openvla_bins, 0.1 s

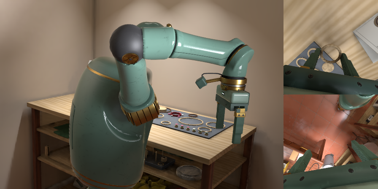R 237 101 902, -5 97 22, -13 -23 97, 110. L -92 21 1995, -4 97 22, 2 -22 98, 56. Base. Camera 565, 5 -97 -22

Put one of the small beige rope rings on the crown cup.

128 128 128 128 128 128 255 109 127 131 128 128 128 108 128 128 128
